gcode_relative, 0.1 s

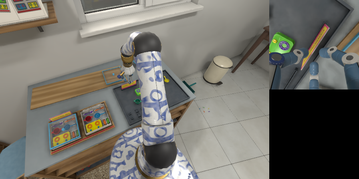R 576 -115 93, 0 1 -100, 100 -1 0, 24, tips 0 -20 146, 17 10 146, -17 10 146. Base. Camera 7 118 781, 55 -27 -79, -44 -90 0

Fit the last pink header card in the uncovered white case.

G91 G1 X0.0 Y-0.1 Z-6.1 A0.0 B0.0 C0.0 S23.9
